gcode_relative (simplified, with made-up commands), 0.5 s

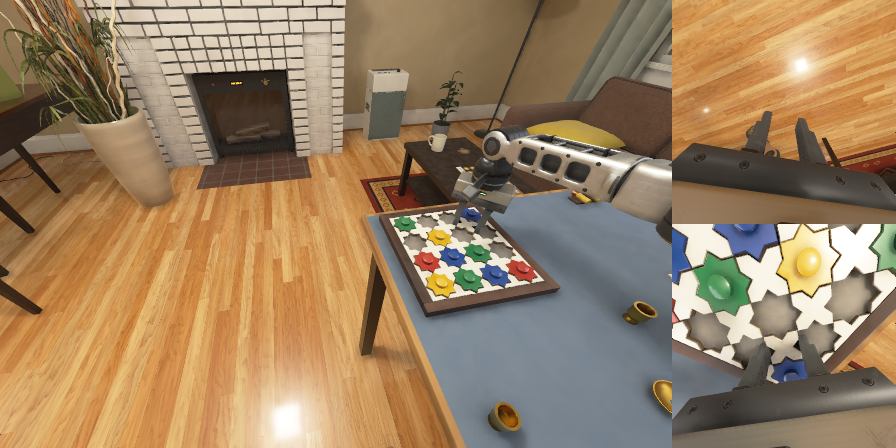R 523 -418 23, 0 0 -100, 70 71 0, 40. L 407 608 100, 0 0 -100, 84 -55 0, 34. Base. Camera 122 -15 448, 73 -13 -67, -18 -98 0

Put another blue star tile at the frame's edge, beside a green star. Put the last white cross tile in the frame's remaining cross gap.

T1 G91 G1 X-0.1 Y0.0 Z9.9 A0.0 B0.0 C0.0 S50.4
